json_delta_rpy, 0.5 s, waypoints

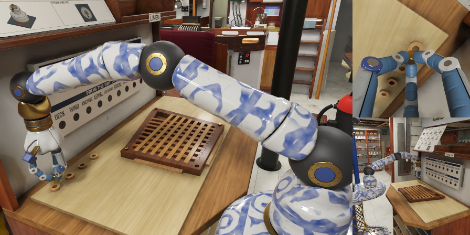R 683 75 63, 1 0 -100, 100 1 1, 7, tips 0 -12 147, 10 6 146, -10 6 147. Base. Camera 150 437 487, 37 -83 -43, -92 -40 -2

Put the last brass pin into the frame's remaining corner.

{"arm": {"position": {"x": -157.3, "y": -97.7, "z": 22.6}, "rotation": {"roll": 0.1, "pitch": 0.1, "yaw": 0.0}, "grip": 0.00, "thumb": {"thumb_x": 0.0, "thumb_y": 8.8, "thumb_z": -4.1}, "index": {"index_x": -11.1, "index_y": -6.3, "index_z": -5.6}, "middle": {"middle_x": 11.3, "middle_y": -7.3, "middle_z": -6.6}}, "base": {"forward": 0.0, "left": -0.1, "turn_left": 0.0}}
